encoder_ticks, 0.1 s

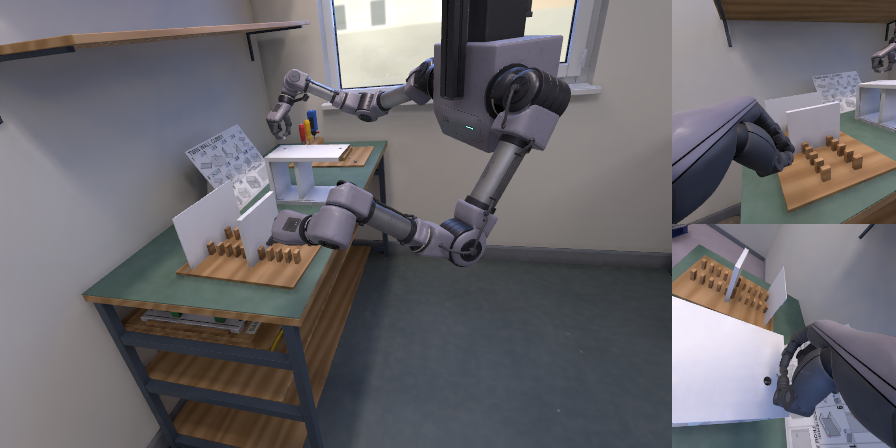R joints 36 61 78 81 -90 -40, 512 -592 1042, 3 0 -100, 82 57 2, 3, tips 16 33 108, 22 57 109, 5 45 64, -12 42 58, -28 39 52. L joints 27 5 101 62 -82 -11, 584 99 978, -2 -66 -75, -76 50 -42, 0, tips 14 -39 123, 20 -48 125, 5 -50 124, -11 -51 122, -37 -88 109. Torso joints 417. Base. Camera 637 907 1417, -17 -87 -47, -96 25 -11
2455,2745,2937,2969,1020,1597,3,16,33,108,22,57,109,5,45,64,-12,42,58,-28,39,52,2357,2110,3193,2755,1120,1922,0,14,-39,123,20,-48,125,5,-50,124,-11,-51,122,-37,-88,109,417,0,0,2048

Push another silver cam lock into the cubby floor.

2453,2745,2939,2971,1023,1598,0,17,37,106,22,53,108,5,44,64,-11,41,58,-27,39,52,2359,2111,3192,2754,1119,1922,0,15,-42,122,20,-51,125,5,-49,125,-12,-51,122,-37,-88,109,417,0,0,2047
